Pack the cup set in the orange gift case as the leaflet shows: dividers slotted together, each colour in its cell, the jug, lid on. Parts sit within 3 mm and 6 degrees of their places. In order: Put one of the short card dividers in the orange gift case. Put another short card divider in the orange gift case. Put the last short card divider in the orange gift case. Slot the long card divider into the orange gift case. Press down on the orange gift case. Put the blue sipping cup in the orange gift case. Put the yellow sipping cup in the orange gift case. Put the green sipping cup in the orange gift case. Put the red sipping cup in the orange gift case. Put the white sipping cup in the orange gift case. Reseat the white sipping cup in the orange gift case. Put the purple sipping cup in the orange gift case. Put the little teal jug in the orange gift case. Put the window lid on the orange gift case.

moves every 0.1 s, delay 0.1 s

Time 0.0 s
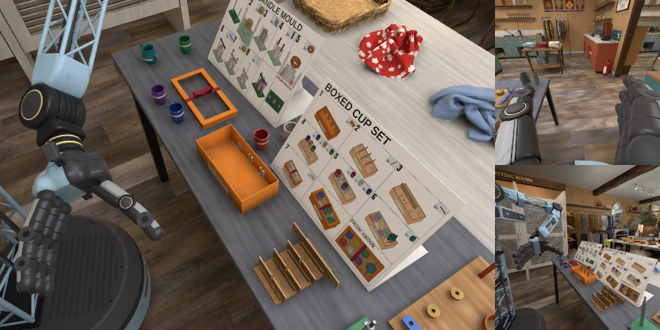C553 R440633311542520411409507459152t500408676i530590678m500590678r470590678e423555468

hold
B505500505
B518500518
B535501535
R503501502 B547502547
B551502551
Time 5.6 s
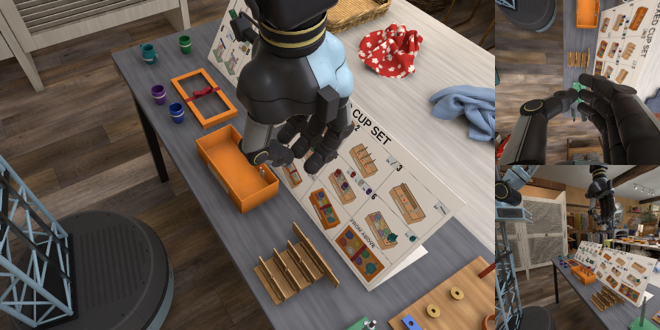C553 R513595328509599505586489550000t500489673i530511677m500512677r470512676e444452389

R500511500e500512501
R500514500e499515501
R500516500m500501500e499517501
R499520500e500520500
R500524500e501523500
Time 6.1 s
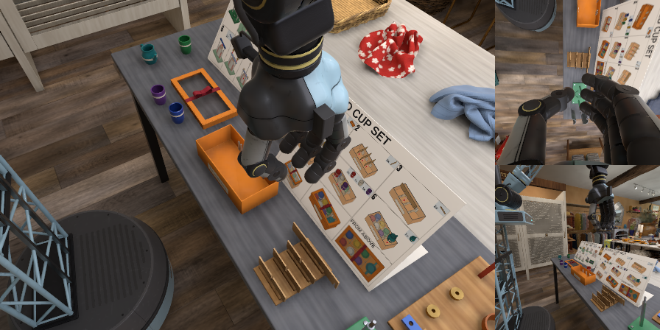C553 R512603328509599505586490551010t500482676i530516678m500516678r470516678e445460389

R500527500e502524499
R500526500e501524499
R500525500e500523499
R500523500e500523500
R499522500e500522500
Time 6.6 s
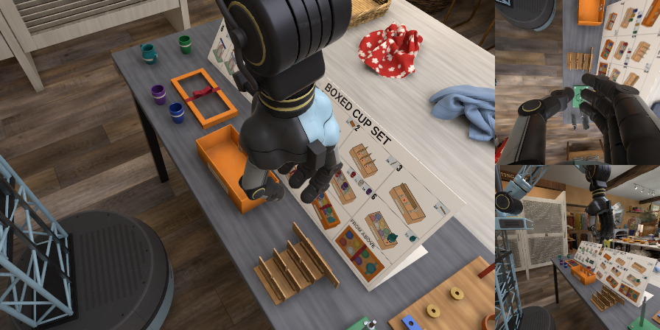C553 R513616328509599505586490551010t500482676i530516678m500516678r470516678e445472389

R500522500e500521500
R500520500e499521500
R500521500e499522501
R500522500e499523501
R500524501e500524500
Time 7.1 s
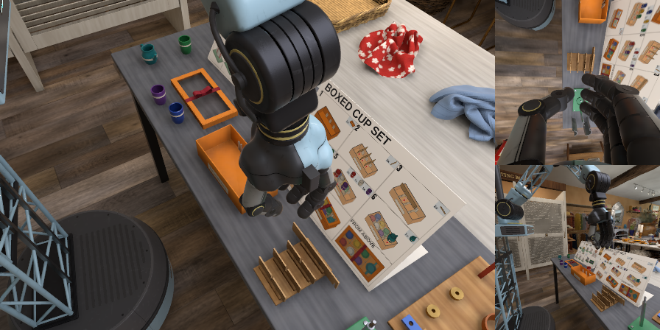C553 R512627328509599505586490551010t500482676i530516678m500516678r470516678e445483389

R500523500e500523500
R500522500e500522500
R500521500e500521500
R500521500e500521500
R500521500e499521500
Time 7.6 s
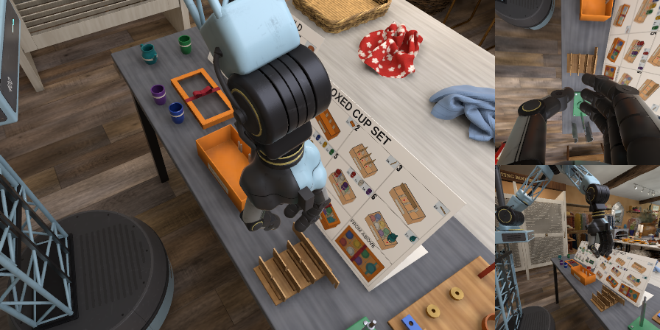C553 R513638328509599505586490551010t500482676i530516678m500516678r470516678e445494389

R499523500e500523500
R499523500e500523500
R500522500e500522500
R500521500e499521500
R500523500e500522500
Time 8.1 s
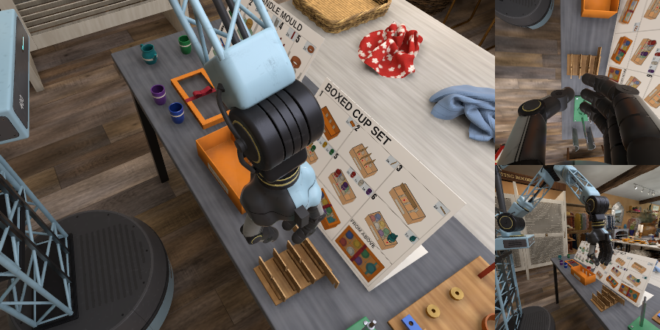C553 R512649328509599505586490551010t500482676i530516678m500516678r470516678e445505389

R500523500e500522500
R500522500e500522501
R500522500e500522501
R500521500e499522500
R500522500e499522500
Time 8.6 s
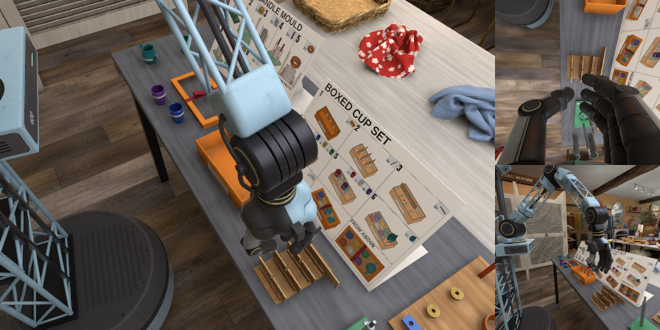C553 R512660328509599505586490551010t500482676i530516678m500516678r470516678e445516389

R500522500e499522500
R499523500e500522501
R500522500e500522500
R500521500e500522501
R500521501e499522500
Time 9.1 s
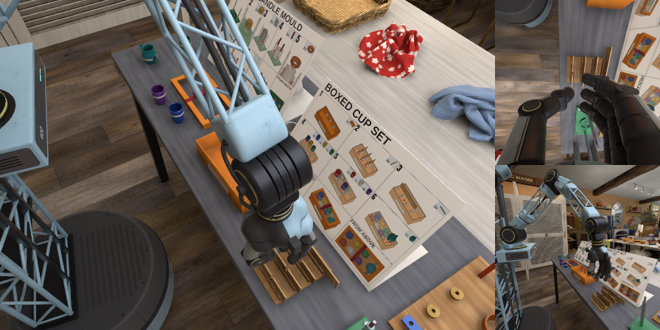C553 R512671328509599505586490550010t500482676i530516678m500516678r470516678e445528389

R500523501e500523500
R500523500e500523500
R500523499e500523500
R500523500e500523500
R500522500e500522500
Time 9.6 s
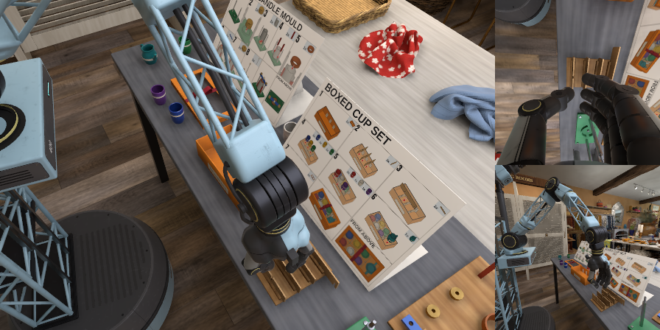C553 R512683328509599505586490551010t500482676i530516678m500516678r470516678e445539389

R500519500e499520501
R500516500e497519501
R500512500e497515502
R500509500e499510501
Re500504501
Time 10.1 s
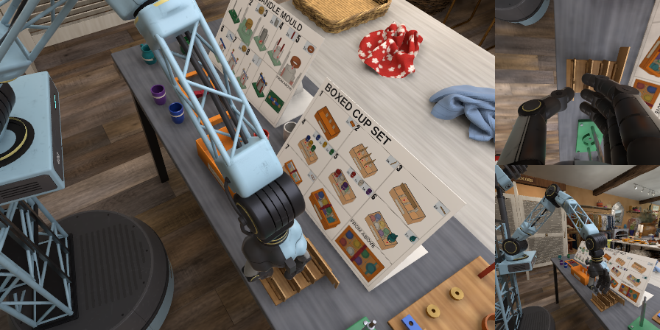C553 R513690328509599505586489550010t500482676i530516678m500516678r470516678e444547389

hold
hold
hold
R498508500500501500500
R497515500
R497521500500501500500
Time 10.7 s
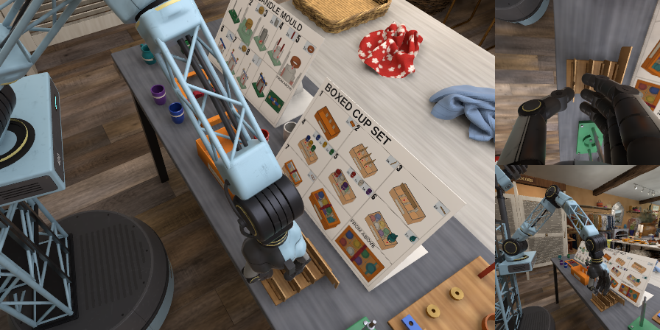C553 R512693328509599505586490550010t500482676i530516678m500516678r470516678e445549389

R498522500
R498521500
R499519500
R500514500
R500510500
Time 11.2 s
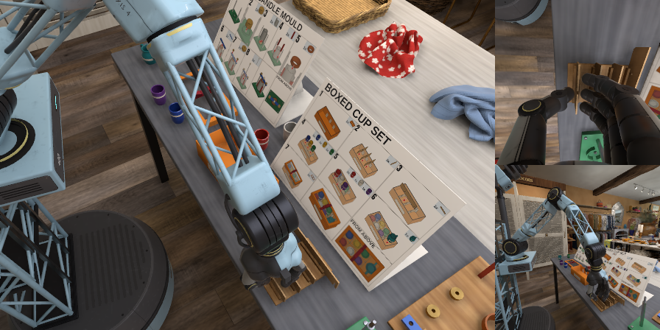C553 R511703328509599505586490550010t500482676i530516678m500516678r470516678e449553386

hold
hold
hold
Rt500502500i500498500m500498500r500499500
Rt500505500i500495500m500495500r500495500
Ri500495500
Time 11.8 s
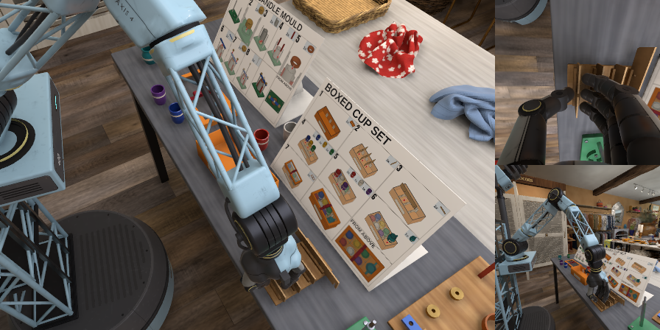C553 R511704328509599505586489549007t500484676i530514678m500514678r470514678e450553386

Rt500505500i500494500m500495500r500495500
Rt500505500i500494500m500495500r500495500
Rt500501500i500499500m500499500r500499500
Rt500511495i500495497m500495498r500495498
Rt500521489i500489494m500490495r500490495
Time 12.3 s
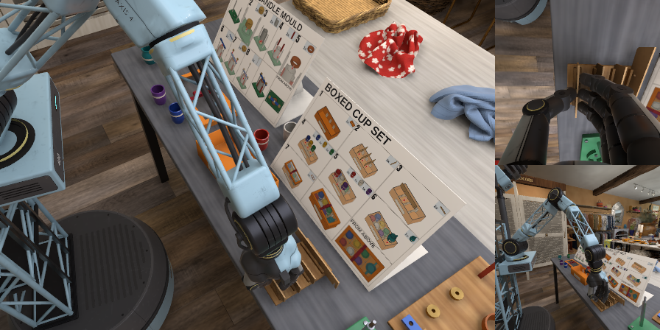C553 R511704328509599505586489549000t500487676i530510679m500510678r470510678e450553386

Rt500528484i500485493m500486493r500486493
hold
Ri500485494m500486494r500486494
Ri500485493
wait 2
R500488500
R499474502499499499500
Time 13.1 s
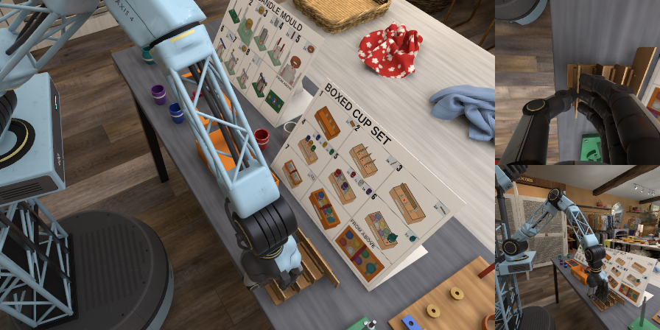C553 R511704328509599505586489549000t500489675i530509678m500509678r470509677e449553386

R496459516498492497500e472471515
R491455532497484494500e459461518
R488456545497477492500e450456517
R486461549496475491500
R485465553496473492500
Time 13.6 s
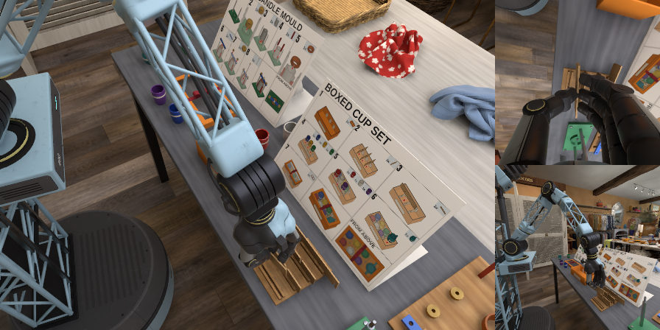C553 R508684341517598504571485568000t500489675i530509678m500509678r470509677e429534393

R483468557495471493500
R481472561496469495500
R479477562496468498500
R479484563496467500500e464485511
R477490565496465501500e471489511
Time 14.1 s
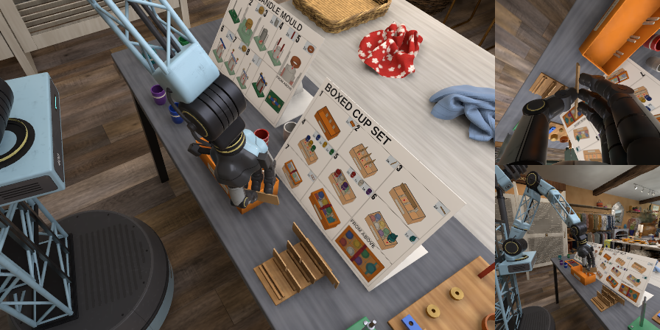C553 R499670370524597507526486596000t500489675i530509678m500509678r470509677e405521397

R476497565496464501500e478492509
R476502564496464501500
R477509563497464504500
R477515562497465507500
R482521555497472511500
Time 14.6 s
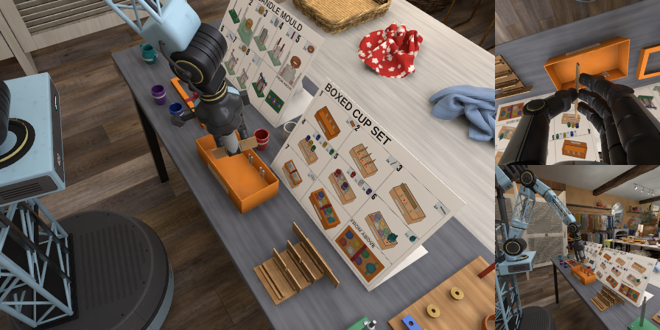C553 R487671403514598512466493594000t500489675i530509678m500509678r470509678e399519402

R486525546497481514500
R491527531498491513500
R495526518499497509500e528516518
R497520507e519511512
R499514503
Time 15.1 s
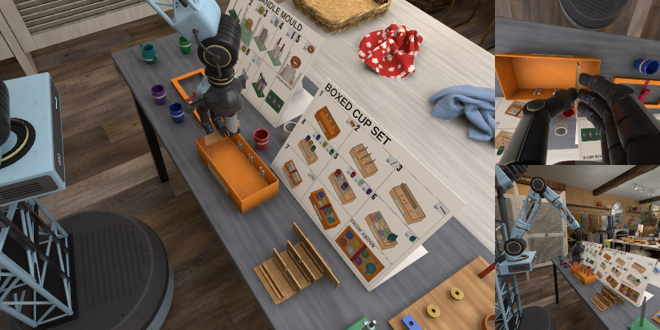C553 R482683420494599509446489583000t500489675i530509678m500509678r470509678e412526412

R500509500
R500506499
R500504500
R500503500
hold
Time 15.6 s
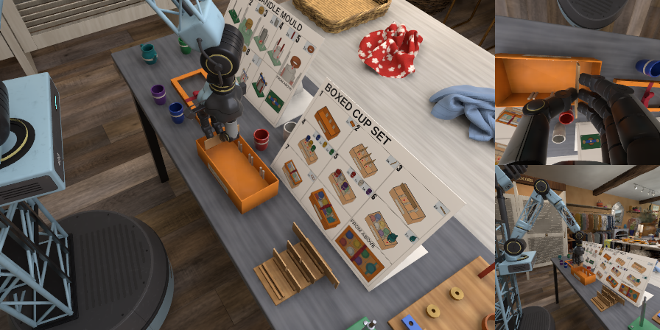C553 R481687421493599510446488584000t500489675i530509678m500509678r470509678e414527412

hold
hold
R501503500
R501507500499501500500
R501512500
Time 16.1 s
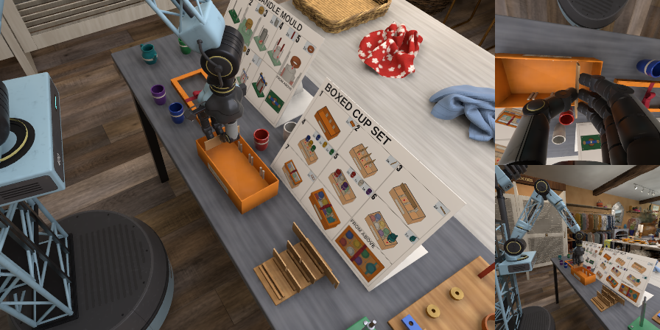C553 R482689420494599509447489584000t500489675i530509678m500509678r470509678e415528413

R501514500
R500516500
R500517500500500499500
R500516500
R500513499
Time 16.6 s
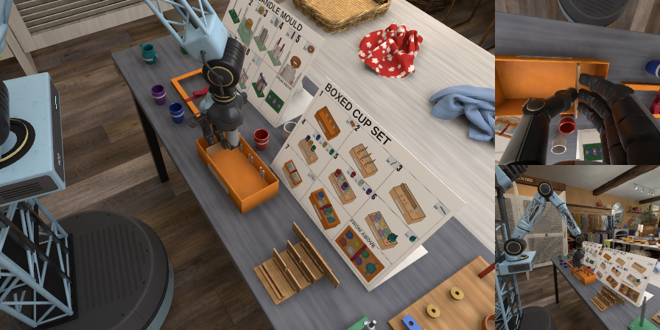C553 R482696421494599509447489584000t500489675i530509678m500509678r470509678e421532414

R500508499
hold
hold
hold
R500505500
R500510500
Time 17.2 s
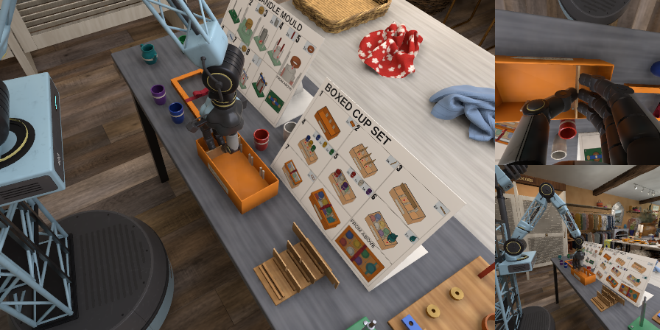C553 R482698420494599509447490584000t500489675i530509678m500509678r470509678e423533414

R500515500m500485493r500485493
R500515500
R500512500
R500508500
R500504500
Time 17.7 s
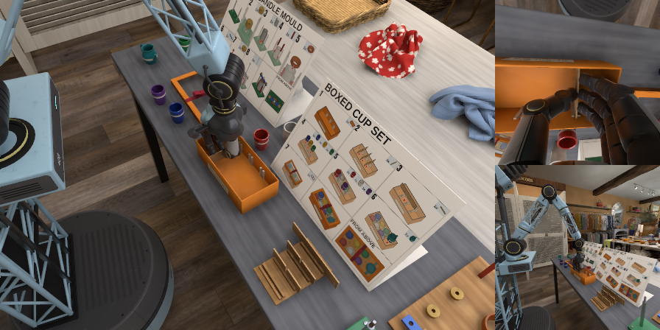C553 R482705420494599509447490584000t500489675i530509678m500509678r470509677e428536414

hold
R500501500
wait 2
Rt500514494i500492497m500493497r500492497
Rt500501500i500499500m500499500r500499500
Rt500499500i500501500m500501500r500501500
hold
Rt500500499i500501499m500501499r500501499
Rt500499500
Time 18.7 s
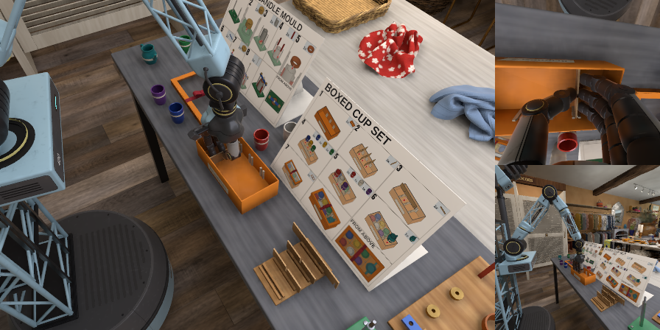C553 R482706420494599509447490584001t500487675i530511678m500511678r470511678e428536414

Rt500496500i500504500m500504500r500504500
Rt500495500i500504500m500504500r500504500
hold
Rt500498500
hold
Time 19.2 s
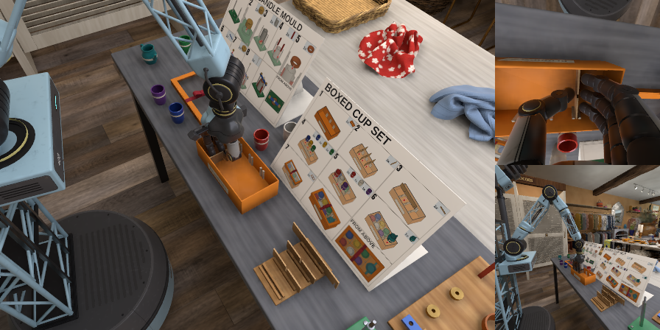C553 R482706420494599509447490584011t500482675i530516678m500516678r470516678e428536414

Rm500501501r500501501
Ri500501501
hold
Rt500499500
R500498500
R500491500e493496504
R500483500e486492504
R500477500e482489501
R499475500
R500478500
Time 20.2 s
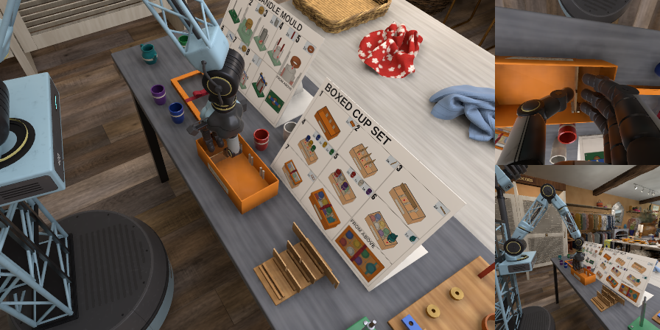C553 R482699420495599509447490584011t500482675i530516678m500516678r470516678e421532414

R500484500
hold
R500497500
hold
hold
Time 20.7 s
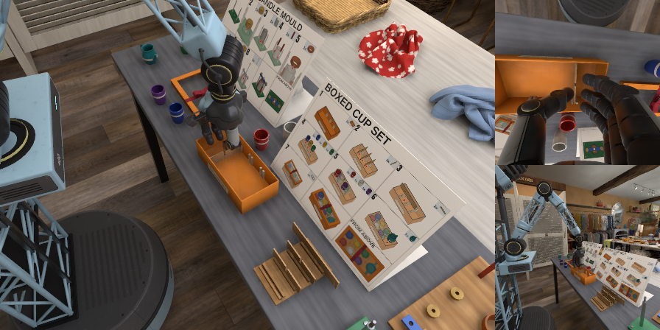C553 R482693420494599509447490584011t500482675i530516678m500516678r470516678e418530414

hold
hold
hold
Re496503500
Re493506500
R500499500e490508499
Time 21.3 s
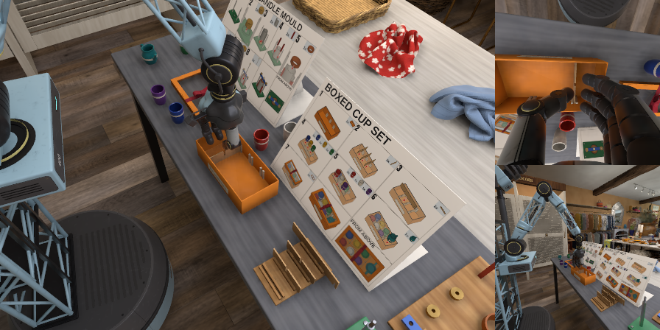C553 R482693421494599509447489584011t500482675i530516678m500516678r470516678e417531414

Re489508498
Re488510497
Re487512496
Re486513496
Re485514496
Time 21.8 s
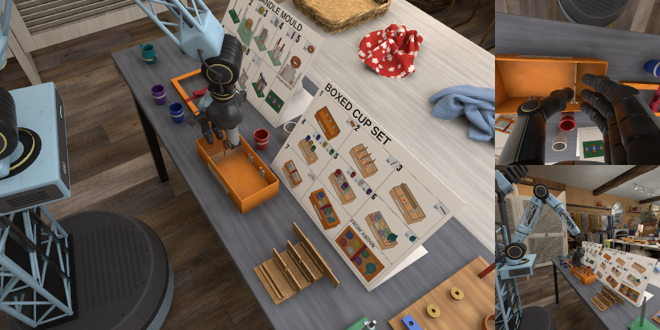C553 R482693420495599509447489584011t500482675i530516678m500516678r470516678e410536412

Re485515496
Re485515496
Re486515495
Re487515495
Re487515495
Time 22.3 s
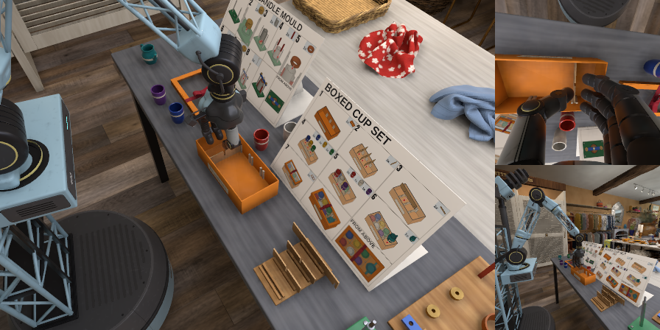C553 R482693421495599509447489584011t500482675i530516678m500516678r470516678e403543410

Re487516496
Re487517496
R500500499e487517495
Re489516495
Re492513496
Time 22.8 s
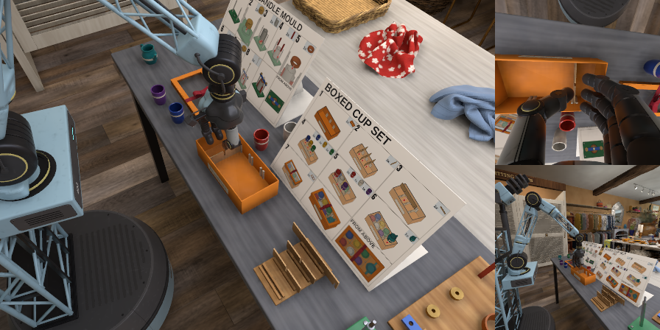C553 R482693420495599509447489584011t500482675i530516678m500516678r470516678e396551407

R500501500e495510498
Re497507499
hold
hold
hold
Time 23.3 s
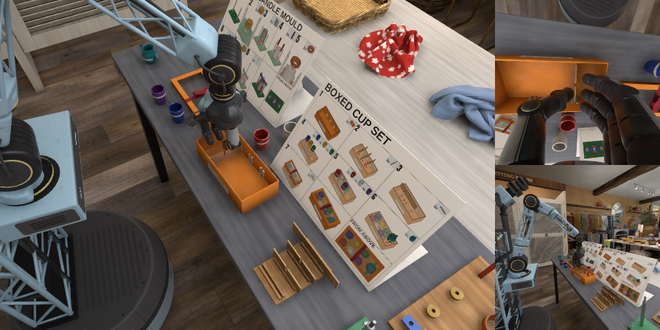C553 R482693420494599509447489584011t500482675i530516678m500516678r470516678e394554407

hold
hold
R502491495500500498500
R505480487501501494500
R509468474503509488500
R513465462504517483500
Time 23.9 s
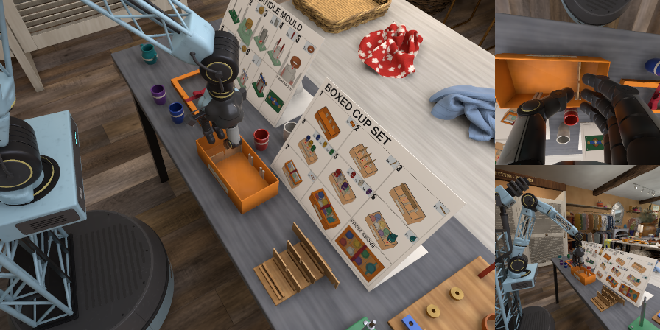C553 R484686416503599511450492586011t500482675i530516679m500516678r470516678e387551402

R517464453505525482500
R519468449505529485500
R521474445506532490500
R523480443506533494500
R524486441506533497500
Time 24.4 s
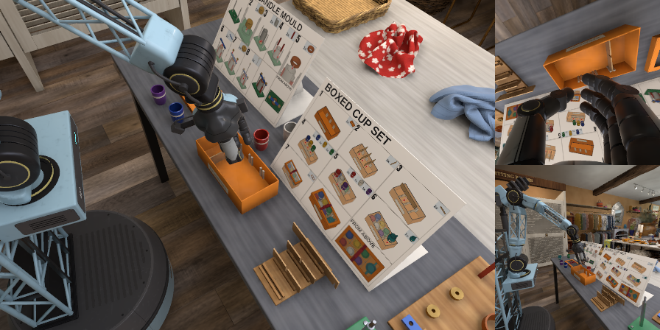C553 R494671390530595511495490599011t500482675i530516678m500516678r470516678e374548393

R525492440506534498500
R525499440506534499500
R525504440507534499500
R526510441507534501500
R527514443507533503500
